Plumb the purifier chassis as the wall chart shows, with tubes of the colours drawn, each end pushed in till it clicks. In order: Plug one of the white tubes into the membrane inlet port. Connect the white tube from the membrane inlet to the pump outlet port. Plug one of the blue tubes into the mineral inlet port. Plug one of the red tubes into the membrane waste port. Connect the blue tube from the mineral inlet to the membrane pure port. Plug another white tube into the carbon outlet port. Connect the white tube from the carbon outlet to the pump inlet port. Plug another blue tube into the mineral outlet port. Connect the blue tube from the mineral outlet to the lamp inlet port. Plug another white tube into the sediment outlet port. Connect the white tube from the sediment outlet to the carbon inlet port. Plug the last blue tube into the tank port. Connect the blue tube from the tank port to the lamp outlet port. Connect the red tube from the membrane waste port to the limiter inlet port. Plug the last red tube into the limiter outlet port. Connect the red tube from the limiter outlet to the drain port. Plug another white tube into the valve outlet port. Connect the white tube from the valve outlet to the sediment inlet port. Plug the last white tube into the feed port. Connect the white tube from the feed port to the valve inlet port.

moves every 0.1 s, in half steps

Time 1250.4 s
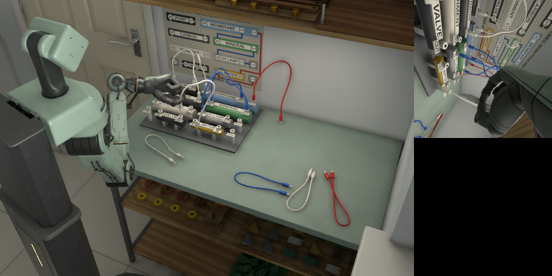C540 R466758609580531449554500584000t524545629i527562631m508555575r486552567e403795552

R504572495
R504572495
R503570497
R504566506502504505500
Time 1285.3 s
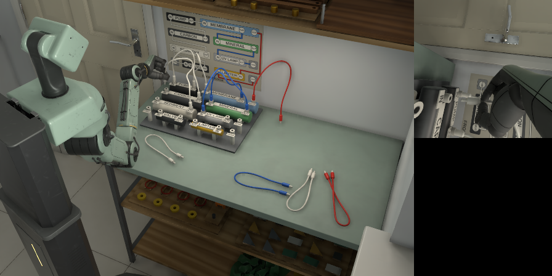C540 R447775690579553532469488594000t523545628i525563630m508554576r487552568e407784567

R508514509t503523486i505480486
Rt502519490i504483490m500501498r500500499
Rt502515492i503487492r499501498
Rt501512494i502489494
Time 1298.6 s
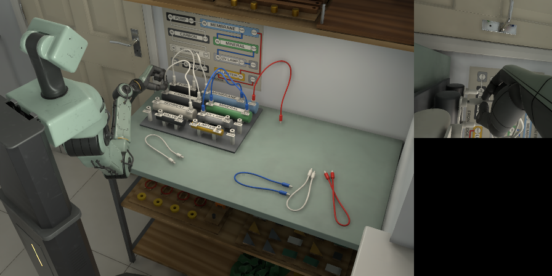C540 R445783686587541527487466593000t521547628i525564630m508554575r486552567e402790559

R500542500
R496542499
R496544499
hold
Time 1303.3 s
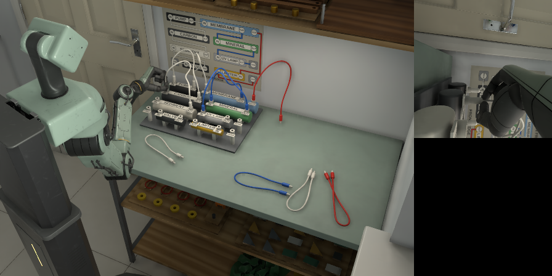C540 R446784685587542527488466593000t521547627i525565630m508554575r486552567e402791558

R502512501
R502506501
R503502499
hold
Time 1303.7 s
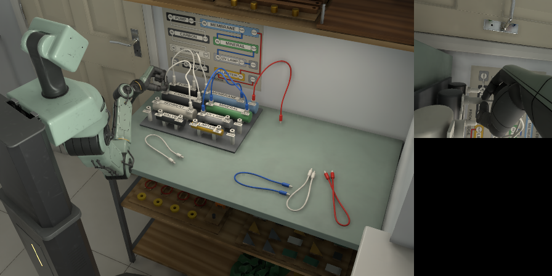C540 R446784685587542526488467594000t521547628i525564630m508554575r486552567e402791558

hold
R501502498
R501498498
hold
R500496500
hold
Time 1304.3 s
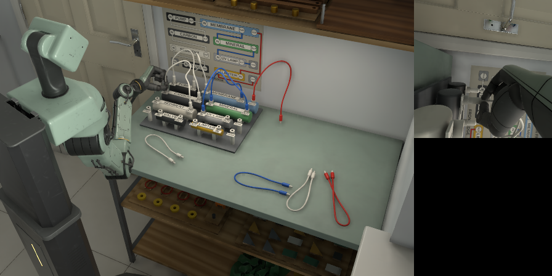C540 R446783685587542526488468594000t521547628i525564630m508554575r486552567e402791558

hold
R501498498t505521487
Rt503514492i503485491m500499503r501499503
Rt502499498i500502498m500498509r501499506
Rt501488503i498514501m499500509r501496509
Rt501487501i497516501m499500510r500497508
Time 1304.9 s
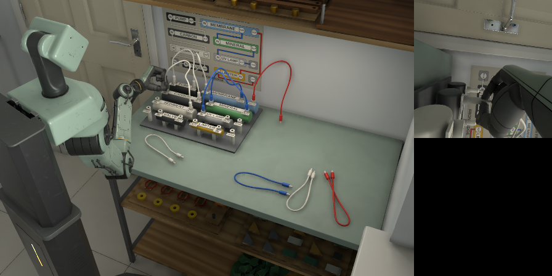C540 R446783685587542526488468594000t522543628i525569629m508553583r487549573e402791558

Rt501488502i498514501m500500503r500499506
R500500500t500496500i499504500m500500503
Rm500500503
Ri500498500
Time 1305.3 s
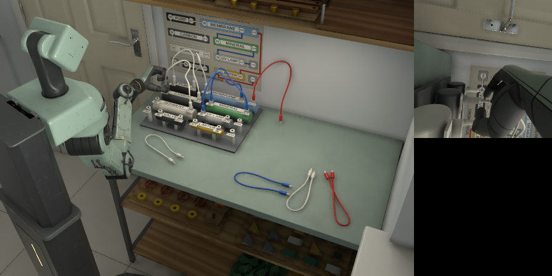C540 R446783685587542526488468594015t522533629i523580630m508553588r487548579e402791558

hold
hold
R494496498m500500501
R489492496
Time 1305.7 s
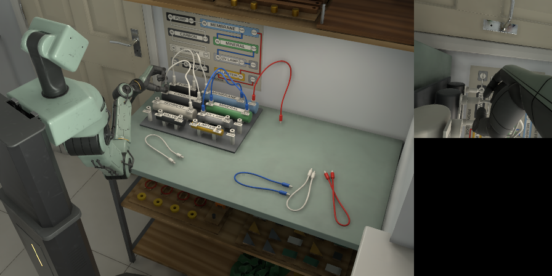C540 R445782685587542526488468594014t522533629i523579631m508552590r487548579e402791558

R484488492501502503500
R483486488503506503500
R481484483504510506500m500500499
R481482475506514508500
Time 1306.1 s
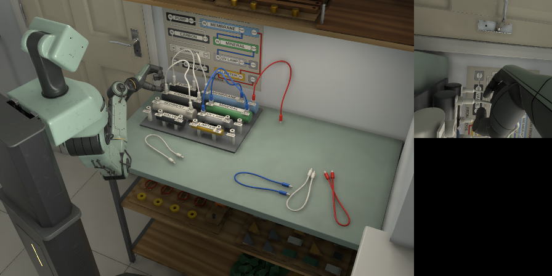C540 R441779681587544522494465593014t522533629i523579631m508552590r487548579e400791558

R486480466509518511500
R494482456511522512500
R506484447514524513500
R516488440516528516500
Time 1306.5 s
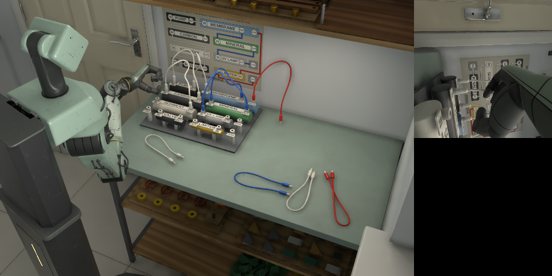C540 R441776670585551513513456589014t522533629i523579631m508552589r487548579e397792556

R527492435518530517500
R533494435518530515500
R537496435519530513500
R542498434521528513500
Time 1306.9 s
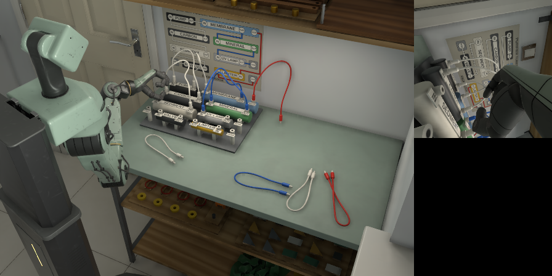C540 R448775656580560504536447576014t522533629i523579631m508552589r487548579e398795552

R545500435521528513500
R548504434521530512500
R548504434521530512500
R551504433521528512500
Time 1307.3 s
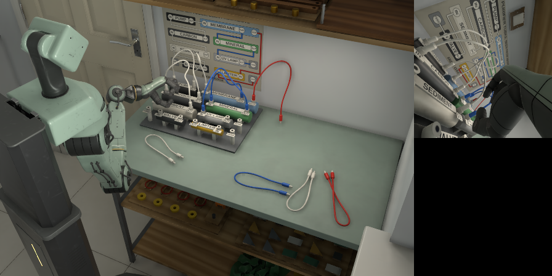C540 R458776641574567499556440557014t522533629i523579631m508552589r487548579e401797547

R552504435522528510500
R554506436523528508500
R554506436525528508500
R554508436525528508500
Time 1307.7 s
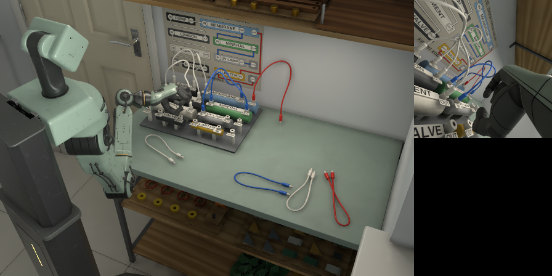C540 R469777627568573498569436532014t522533629i523579631m508552589r487548579e404800542

R554508436523528508500
R554508436523528506500
R554508436523528506500
R555508439523526506500
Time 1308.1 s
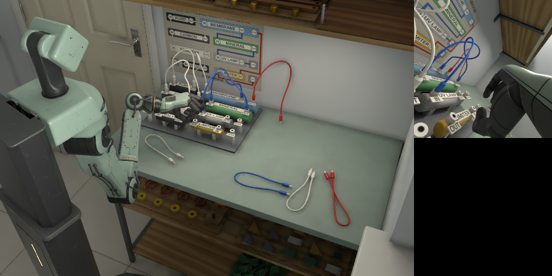C540 R480779613564577498577436505014t522533629i523579631m508552589r487548579e408801537

R555508439526528505500
R553508438524528504500
R553508438524528504500
R554508440525528502500
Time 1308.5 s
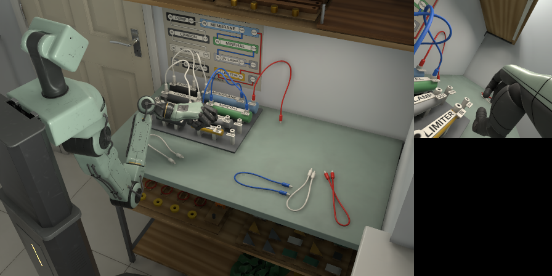C540 R492781599561579501577441477014t522533629i523579631m508552589r487548579e411802534

R552510440525528502500
R552510440523528501500
R552508440523528501500
R552508440523530501500
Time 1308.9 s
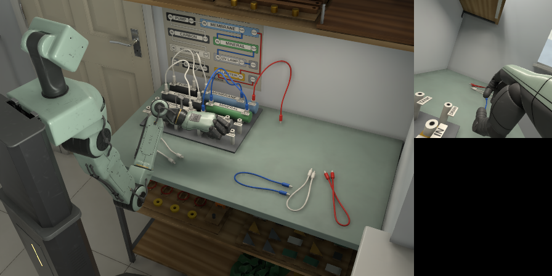C540 R504783586560580503570449451014t522533629i523579631m508552589r487548579e415803531

R554510442523530501500
R554510442521530501500
R552510442522530499500
R551510444522530499500
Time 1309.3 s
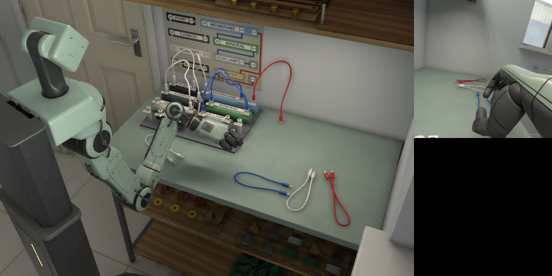C540 R516786573560580503557460428014t522533629i523579631m508552589r487548579e420802531

R551510444520530498500
R550510445520530498500
R550512445519532500500
R550512445520532498500
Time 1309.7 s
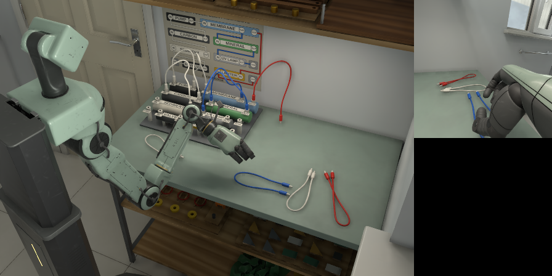C540 R527788561562579501537472411014t522533629i523579631m508552589r487548579e427800531

R548514447518532498500
R547514449516532497500
R547516449516532497500
R546516452516534497500
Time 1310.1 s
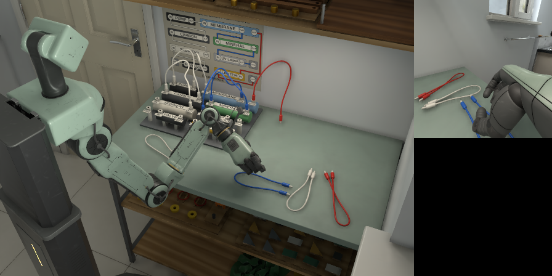C540 R538792549563577496514484402014t522533629i523579631m508552589r487548579e436797532

R541518455513532498500
R536518462511530498500
R529518470510526497500
R520518477507520498500
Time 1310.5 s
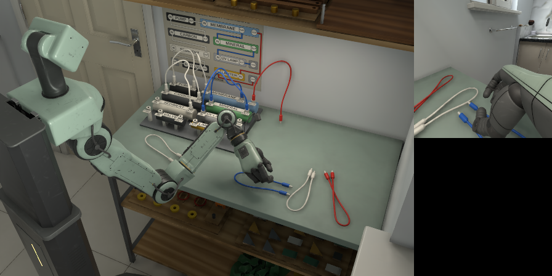C540 R545796541563577489492493401014t522533629i523579631m508552589r487548579e444794533

R514520484504512499500
R510520489
R506512494
R503504499500500500500
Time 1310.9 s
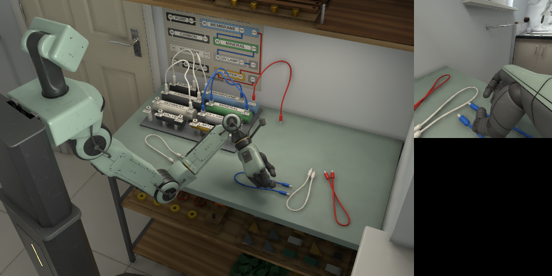C540 R547799538563577488488494401014t522533629i523579631m508552589r487548579e446793532

hold
hold
hold
R498494499e500494500
R498482499e500484500
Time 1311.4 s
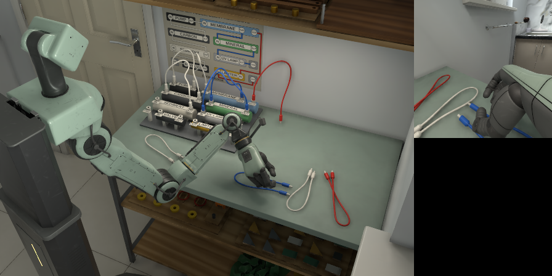C540 R547798538563577488488494401014t522533629i523579631m508552589r487548579e446793532

R500470500e500470500
R500462500e500460500
R500454500e502456501
R500448500e504456501
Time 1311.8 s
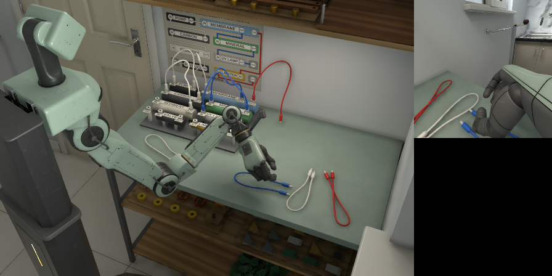C540 R547789539563577488488494401014t522533629i523579631m508552589r487548579e446785532

R500452500e504458501
R500458500e502460501
R500460500e500460500
R500458500e500458500
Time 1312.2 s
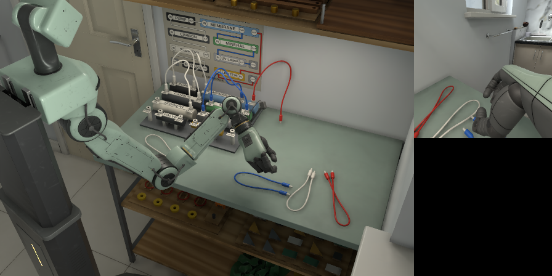C540 R547779539563577488488494401014t522533629i523579631m508552589r487548579e446776532

R500458500e500458500
R500458500e500458500
R500460500e500458500
R500460500e500458500
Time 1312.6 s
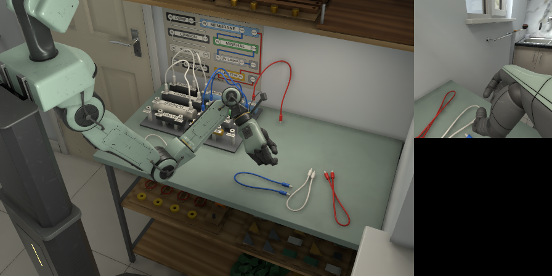C540 R547770539563577488488494401014t522533629i523579631m508552589r487548579e446766532

R500460500e500458500
R500458500e500458500
R500458500e500458500
R500458500e500458500
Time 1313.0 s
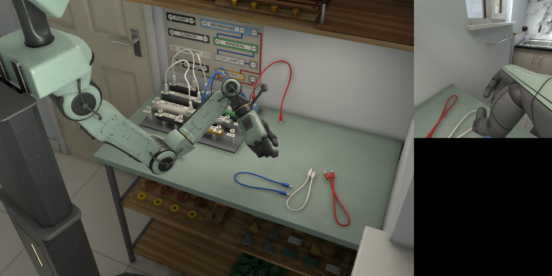C540 R547761539563577488488494401014t522533629i523579631m508552589r487548579e446757532

R500462500e500460500
R500470500e496462499
R500482500e497474497
hold
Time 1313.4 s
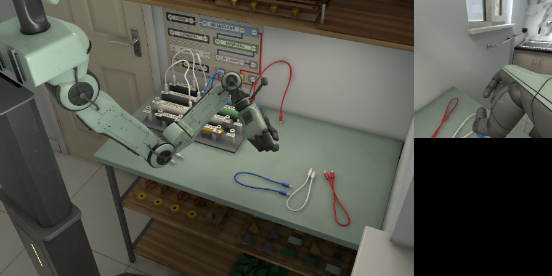C540 R547755539563577488488494401014t522533629i523579631m508552589r487548579e446749532

hold
hold
hold
R498514499
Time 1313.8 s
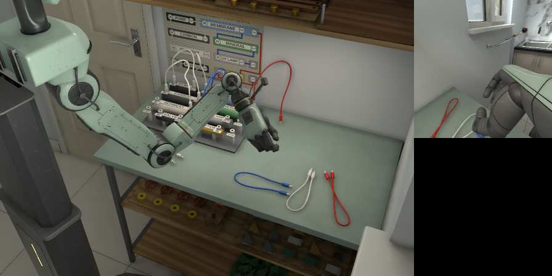C540 R547756539563577488488494401014t522533629i523579631m508552589r487548579e446749532

R498532499
R500548500501502503500
R500558500505504504500
R500570500508508507500
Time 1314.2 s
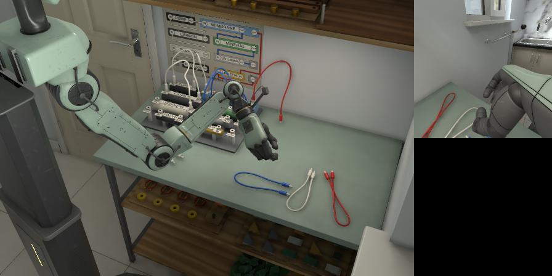C540 R547768539561578488486496401014t522533629i523579631m508552589r487548579e444750531

R500578500511514510500
R500574500514520513500
R499570502514522515500
R499568502512522515500
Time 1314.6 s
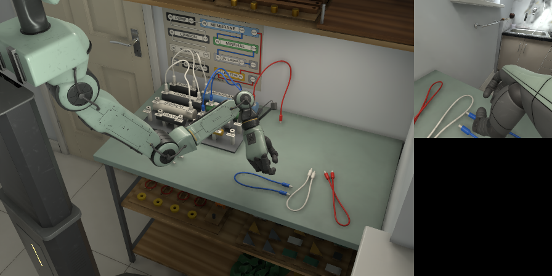C540 R547785539551585487471503404014t522533629i523579631m508552589r487548579e449747532

R500568500510520514500
R500560500508514509500
R500550500504508506500
R498540499
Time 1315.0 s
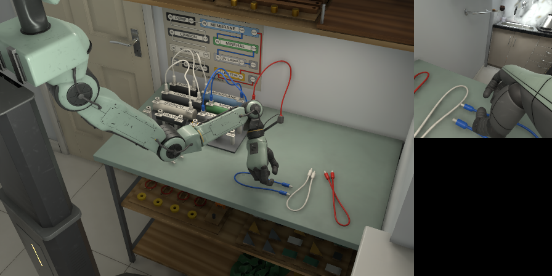C540 R547798538545588486461505408014t522533629i523579631m508552589r487548579e455743533

R499528502
R499514502
hold
hold
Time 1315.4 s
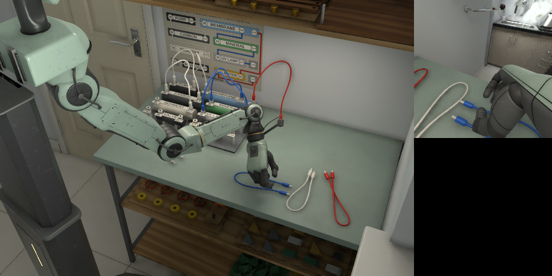C540 R547800539545588486462505408014t522533629i523579631m508552589r487548579e455743534

hold
R506510494500502500500t500502500i500498500
R513524487t500505500i500495500
R516534484500504500500t501506498i501495498m500500499r500500499
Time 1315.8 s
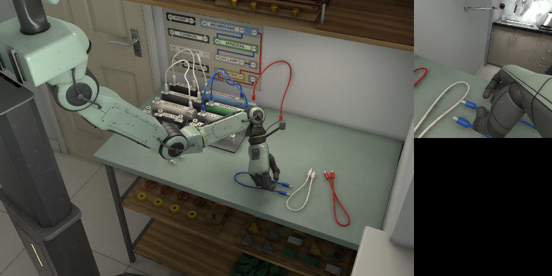C540 R548804537545588486460505408009t522536629i523576631m508552589r487548579e457742534

R513538486t500500499i500499500m500501500r500500501
R509534492500502500500t500501500i500499500m500500501r500500501
R503528497t500504498i501493498m500500499r500500499
R500514500t500499500i500499500m500500501r499500500
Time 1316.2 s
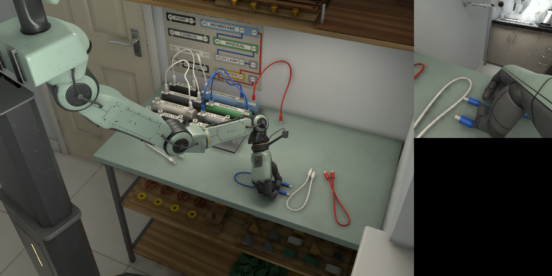C540 R550811535544588485459505409003t522540627i524571629m508552589r487548579e461739534

Rt500499500i500499500m500500501
Rt500498502i500503502m500500501r500500501
Rt500500501i500502501
Rt500501500i500499500
R500508500t500505500i500495500
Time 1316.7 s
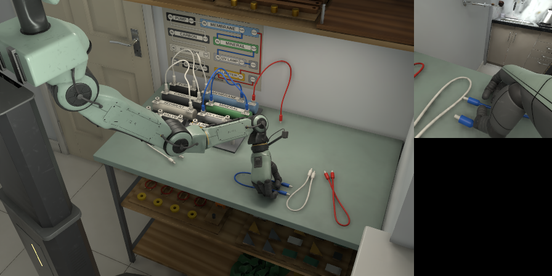C540 R550811535544588485459505409006t522538629i524574631m508552590r487548580e461739534

R500518500t500505500
R500516500t500504500i501495500
R500510500t500503500i501496501
R500510500500500500500i500496501
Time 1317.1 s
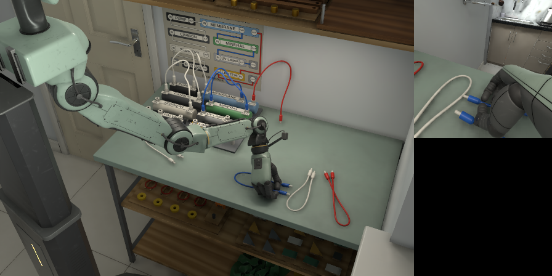C540 R550813535545588485459505409000t523543629i525567630m508552590r487548580e462738535

Rt499503500i500496501
Rt499504500i500496500
Rt499500500i500495500
Rt500501500i500499500
